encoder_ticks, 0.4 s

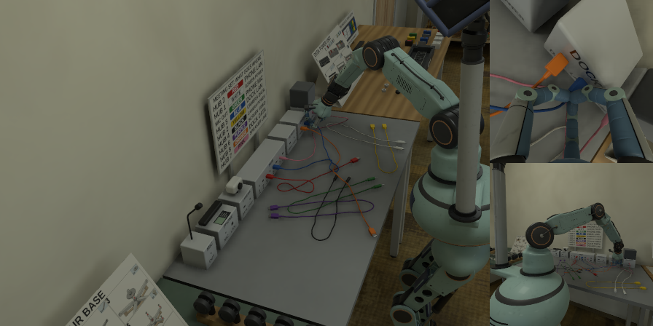R joints 38 59 73 53 23 -12, 597 -400 844, 52 -7 -85, 27 -93 25, 0, tips 0 -9 133, 6 2 129, -7 6 134. Torso joints 303. Base. Camera -65 1486 1977, 40 -73 -55, -90 -42 -9
2478,2717,2884,2646,2310,1909,0,0,-9,133,6,2,129,-7,6,134,303,0,0,2048

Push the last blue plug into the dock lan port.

2478,2714,2890,2651,2308,1903,0,0,0,127,0,0,126,6,-3,124,303,0,0,2048
